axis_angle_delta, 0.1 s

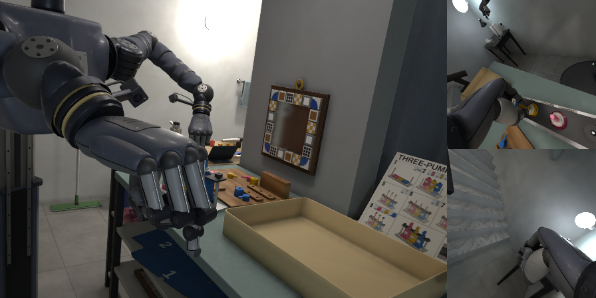R 688 -331 296, 43 1 -90, 90 -1 43, 0, tips 21 44 80, 18 47 124, 6 44 75, -10 40 66, -22 39 60. L 235 409 161, 0 -1 -100, -53 85 -1, 0, tips 15 -37 124, 16 -55 125, 7 -45 63, -10 -43 56, -22 -41 51. Base. Camera 839 -593 456, -43 88 -22, 88 46 12

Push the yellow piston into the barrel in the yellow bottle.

right position: 0.0 0.0 0.0; thumb: 0.0 0.0 0.0; index: 0.0 0.1 0.1; middle: 0.0 0.0 0.0; ring: 0.0 0.0 0.0; little: 0.0 -0.1 0.0
left position: 0.0 0.0 -0.3; rotation: 0.95 -0.27 0.14 0.1; thumb: 0.2 -1.1 -0.3; index: 0.2 1.1 -0.4; middle: 0.0 0.0 0.0; ring: 0.0 0.0 0.0; little: 0.1 0.0 0.0
